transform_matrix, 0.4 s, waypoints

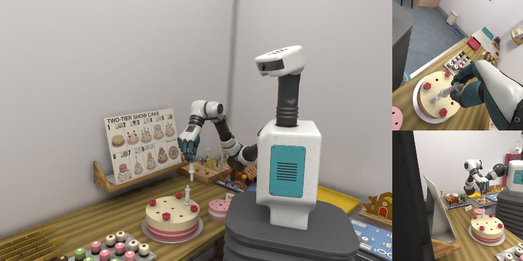R 361 -192 285, -2 8 -100, 21 97 7, 7, tips 16 35 124, 24 58 125, 6 54 125, -10 43 56, -22 41 51. Base. Camera 51 899 691, 25 -94 -25, -96 -27 4
matrix: -0.976 0.215 -0.024 0.361 0.212 0.974 0.081 -0.192 0.041 0.074 -0.996 0.285; gripper: 0.007; thumb: 0.016 0.035 0.124; index: 0.024 0.058 0.125; middle: 0.006 0.054 0.125; ring: -0.010 0.043 0.056; little: -0.022 0.041 0.051
base: 0.000 0.000 0.000

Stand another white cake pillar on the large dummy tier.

matrix: -0.994 0.108 0.016 0.358 0.109 0.991 0.073 -0.171 -0.008 0.074 -0.997 0.290; gripper: 0.000; thumb: 0.017 0.050 0.119; index: 0.021 0.048 0.121; middle: 0.006 0.048 0.122; ring: -0.010 0.043 0.055; little: -0.021 0.041 0.051
